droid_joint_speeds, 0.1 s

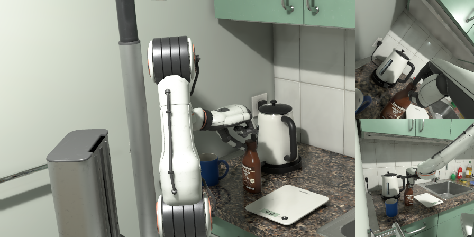R joints -97 2 127 -108 64 107, 200 554 175, 43 31 -85, 69 50 52, 8, tips 21 49 175, 21 95 179, 10 62 96, -14 59 86, -31 57 77. Torso joints 529. Camera 226 -1113 793, -14 94 -30, 99 12 -8

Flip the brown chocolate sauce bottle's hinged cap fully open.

[0.05, -0.03, -0.06, 0.22, -0.13, -0.18, 1.00, 0.000, 0.000, 0.000, 0.000, 0.000, 0.000, 0.000, 0.000, 0.000, 0.001, -0.007, 0.012, 0.000, 0.000, 0.000, 0.000]
